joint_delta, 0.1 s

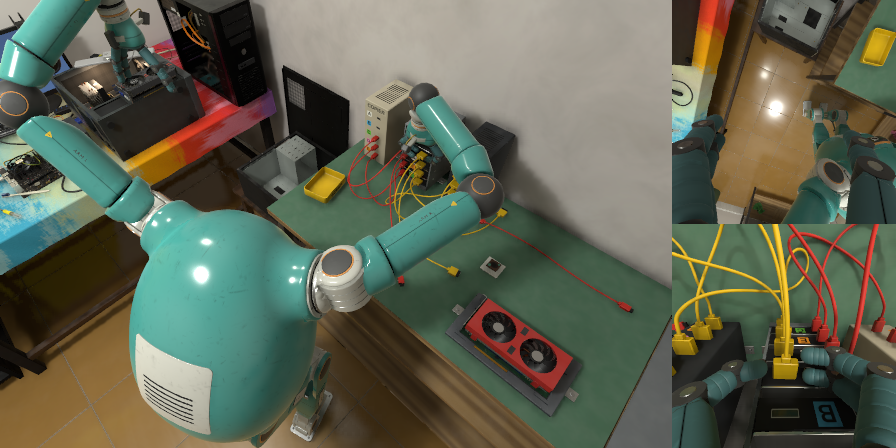R joints 117 69 -72 87 90 -91 -29, 618 -251 938, 20 -5 -98, 28 96 1, 32, tips 0 -25 129, 12 24 130, -12 25 130. L joints 47 146 5 84 -35 115 -77, 329 389 1221, 0 0 -100, 0 -100 0, 126, tips 0 75 145, 12 -74 147, -12 -74 147. Torso joints 363. Base. Camera -250 -402 1722, 55 28 -79, 41 -91 -4

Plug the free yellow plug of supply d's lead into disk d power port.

R500500500504500499504501t500500500m500502500 B500500500
